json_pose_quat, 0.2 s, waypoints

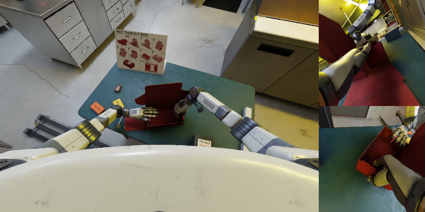R 449 -151 780, -11 -16 -98, -22 97 -13, 4, tips 17 38 124, 24 57 125, 5 56 123, -12 57 120, -27 60 108. L 426 82 762, -10 -61 -78, -7 79 -61, 28, tips 52 -105 74, 26 -142 99, 4 -153 102, -18 -145 97, -40 -123 86. Base. Head 0 62. Camera 112 1 1563, 47 0 -88, 0 -100 0
{"right": {"position": [0.449, -0.151, 0.780], "rotation": [0.065, 0.107, -0.989, 0.074], "gripper": 0.004, "thumb": [0.017, 0.038, 0.124], "index": [0.024, 0.057, 0.125], "middle": [0.005, 0.056, 0.123], "ring": [-0.012, 0.057, 0.120], "little": [-0.027, 0.060, 0.108]}, "left": {"position": [0.426, 0.082, 0.762], "rotation": [0.058, 0.015, -0.944, 0.324], "gripper": 0.028, "thumb": [0.052, -0.105, 0.074], "index": [0.026, -0.142, 0.099], "middle": [0.004, -0.153, 0.102], "ring": [-0.018, -0.145, 0.097], "little": [-0.040, -0.123, 0.086]}, "base": [0.000, 0.000, 0.000], "head": [-0.001, 1.082]}

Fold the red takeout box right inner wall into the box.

{"right": {"position": [0.449, -0.153, 0.776], "rotation": [0.066, 0.110, -0.989, 0.078], "gripper": 0.000, "thumb": [0.020, 0.071, 0.106], "index": [0.019, 0.036, 0.115], "middle": [0.005, 0.055, 0.123], "little": [-0.027, 0.061, 0.108]}, "left": {"position": [0.425, 0.082, 0.759], "rotation": [0.067, 0.019, -0.944, 0.323], "thumb": [0.050, -0.105, 0.075], "index": [0.027, -0.144, 0.096], "little": [-0.041, -0.125, 0.080]}}
